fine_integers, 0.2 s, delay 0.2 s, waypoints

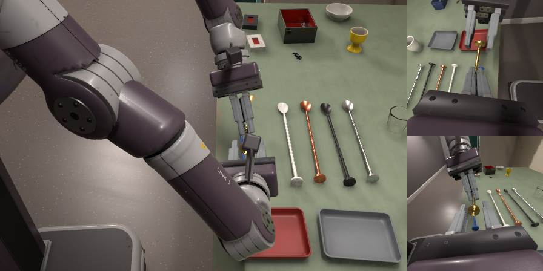R 518 -157 125, 16 95 -26, 98 -12 18, 36. L 525 -88 112, 16 -71 -69, -95 8 -30, 6. Camera 405 -674 665, 4 72 -70, 100 -6 0
51750,-15672,12457,-14428,-14700,-12974,3589,52489,-8836,11195,16379,-20231,10009,639

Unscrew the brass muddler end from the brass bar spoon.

51724,-15617,12492,-14465,-14697,-12944,3589,52534,-8833,11242,16364,-20257,10006,21
